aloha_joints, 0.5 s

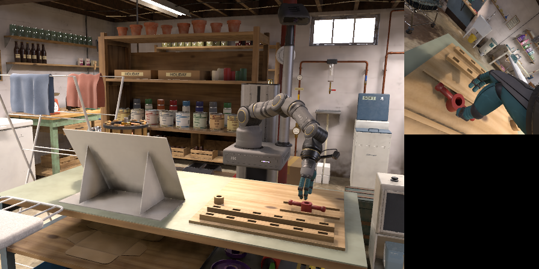R joints -53 67 -32 49 -1 45 57, 589 341 74, 0 0 -100, 98 -20 0, 50, tips 13 8 105, 18 71 106, 3 71 105. Torso joints 583. Base. Camera 1755 427 461, -91 -37 -17, -38 93 1
[-0.932, 1.172, -0.562, 0.858, -0.018, 0.788, 1.002, 0.62, 0.013, 0.008, 0.105, 0.018, 0.071, 0.106, 0.003, 0.071, 0.105, 0.583, 0.000, 0.000, 0.000]

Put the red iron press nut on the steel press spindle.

[-0.936, 1.234, -0.560, 0.868, -0.019, 0.724, 1.033, 0.52, 0.013, 0.013, 0.105, 0.018, 0.067, 0.106, 0.003, 0.066, 0.105, 0.583, 0.000, 0.000, 0.000]
